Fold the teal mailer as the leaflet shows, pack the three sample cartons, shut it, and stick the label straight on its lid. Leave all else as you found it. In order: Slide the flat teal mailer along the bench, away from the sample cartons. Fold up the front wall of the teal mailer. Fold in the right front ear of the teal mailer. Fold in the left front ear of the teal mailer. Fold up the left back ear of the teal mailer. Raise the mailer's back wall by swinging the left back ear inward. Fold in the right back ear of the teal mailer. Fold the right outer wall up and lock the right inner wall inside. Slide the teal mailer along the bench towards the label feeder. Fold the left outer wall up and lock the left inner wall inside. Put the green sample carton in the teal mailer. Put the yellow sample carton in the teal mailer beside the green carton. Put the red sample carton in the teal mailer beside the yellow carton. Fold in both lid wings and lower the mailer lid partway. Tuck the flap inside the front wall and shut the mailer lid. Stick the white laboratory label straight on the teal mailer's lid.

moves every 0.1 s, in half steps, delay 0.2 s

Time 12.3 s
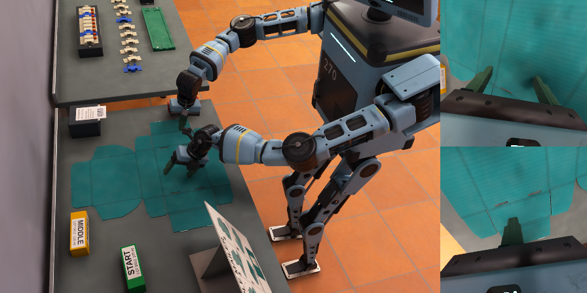C545 R475755528485599496404485476000e533676584 L475761474453588500584545529085e569693442

R502540496e506522483
R497526497
R500522497
R497514500
R497514500
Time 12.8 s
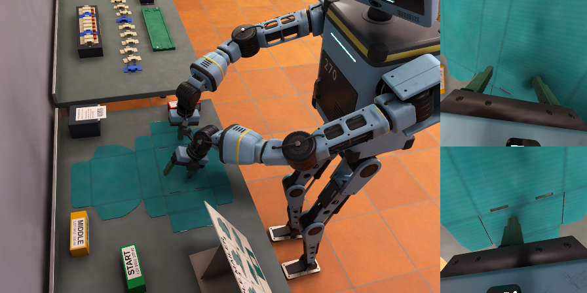C545 R474767528485599496405484474000e535683579 L475761474453588500584545529085e569693443

hold
L499510499
hold
hold
R503514500 L501510499
R518512502500500497500 L516514499502500493500
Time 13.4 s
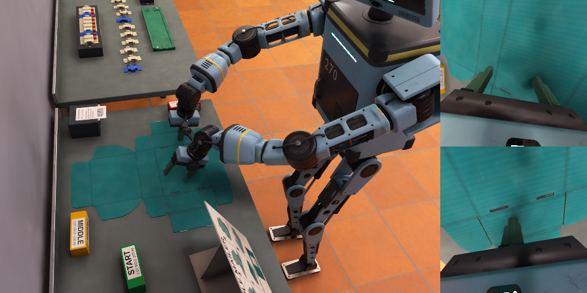C545 R474767528485599496405484474000e535684578 L475761474453588500584545529085e569693443

R540512504502500496500 L534520501502502487500
R562514507502502493500 L549526502503504483500
R576518507502502490500 L564530503505506479500
R585518507503502489500 L572534503505506476500
R590518508503504486500 L579536505505506473500
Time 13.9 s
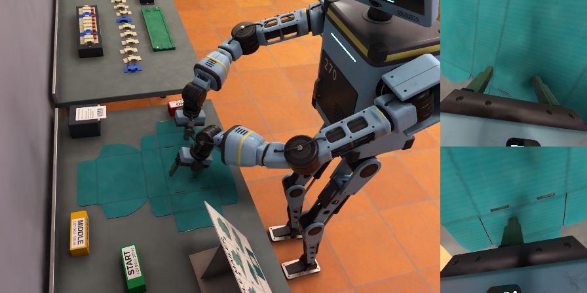C545 R484767529487599497404486475000e535684587 L483762475462593505589535528083e571695439

R593518508503504486500 L583536503503506472500
R592518509502502487500 L585536505503506472500
R590516510503502489500 L582532505503506475500
R585516510503504489500 L578528503503506477500
R572514509503502489500 L566522500503506483500
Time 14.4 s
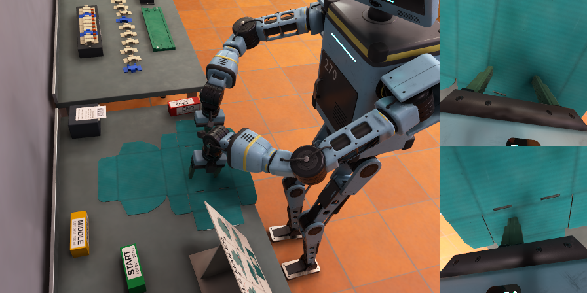C545 R503767530493600498403493477000e536684595 L500765477484598511596513524084e574697433

R559514507502502490500 L555518500502504487500
R538512505 L534516498500502492500
R521512505
hold
hold
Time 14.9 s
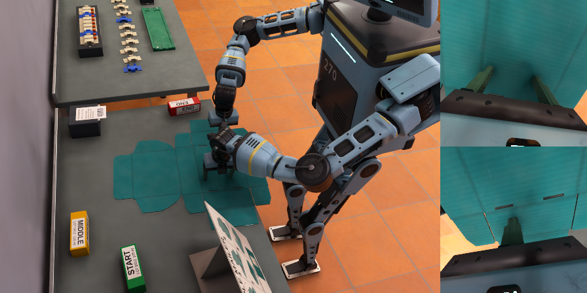C545 R516767531498600500402498479000e538685601 L512766477497599514598500521086e577700428

R508498503 L504518499
R514484503 L504522499
R541472499500500503500 L504524499
R574472496498500510500
R592488484495502521500
